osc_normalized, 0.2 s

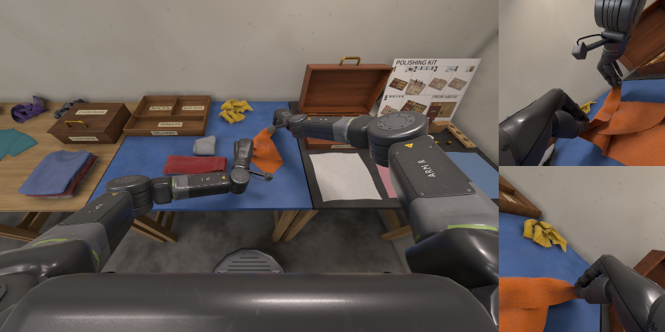R 711 -130 67, 39 10 -91, 89 22 40, 0, tips 13 39 126, 21 50 126, 5 54 128, -12 47 122, -28 48 110. L 559 0 70, 70 -7 -71, -70 7 -71, 0, tips 14 -40 125, 20 -49 125, 5 -48 126, -13 -47 121, -27 -49 110. Base. Head 0 54. Camera 68 0 624, 58 0 -82, 0 -100 0

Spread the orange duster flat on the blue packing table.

[0.000, 0.000, 0.000, 0.000, 0.000, 0.000, 1.00, 0.000, 0.000, 0.000, 0.000, 0.000, 0.000, 0.000, 0.000, 0.000, 0.000, 0.000, 0.000, 0.000, 0.000, 0.000, -0.001, 0.006, 0.004, 0.000, 0.000, 0.000, 1.00, 0.000, 0.000, 0.000, 0.000, 0.000, 0.000, 0.000, 0.000, 0.000, 0.000, 0.000, 0.000, 0.000, 0.000, 0.000, 0.000, 0.000, 0.000, 0.000, 0.000]
